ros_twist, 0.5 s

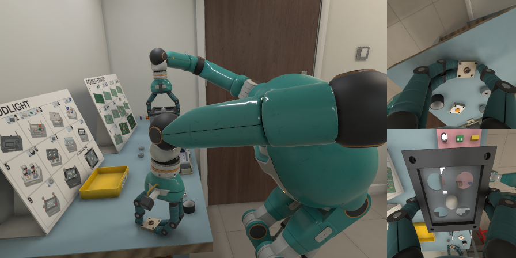R 505 -195 159, -3 0 -100, -100 -1 3, 105, tips 0 -62 146, 12 60 147, -12 60 147. L 491 344 8, 13 -6 -99, 89 -44 14, 41, tips 0 61 146, 12 3 139, -12 3 139. Base. Camera 437 776 365, -6 -96 -28, -100 7 -3

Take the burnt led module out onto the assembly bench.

right_twist: {linear: {x: 0.000, y: 0.000, z: 0.000}, angular: {x: 0.00, y: 0.00, z: 0.00}}
right_gripper: {position: 0.090}
right_thumb: {thumb_x: 0.000, thumb_y: 0.000, thumb_z: 0.000}
right_index: {index_x: 0.000, index_y: 0.000, index_z: 0.000}
right_middle: {middle_x: 0.000, middle_y: 0.000, middle_z: 0.000}
left_twist: {linear: {x: -0.009, y: -0.024, z: 0.057}, angular: {x: 0.00, y: 0.02, z: 0.33}}
left_gripper: {position: 0.046}
left_thumb: {thumb_x: 0.000, thumb_y: 0.000, thumb_z: 0.000}
left_index: {index_x: 0.000, index_y: -0.002, index_z: 0.000}
left_middle: {middle_x: 0.000, middle_y: 0.003, middle_z: -0.003}
cmd_vel: {linear: {x: 0.000, y: 0.000}, angular: {z: 0.000}}
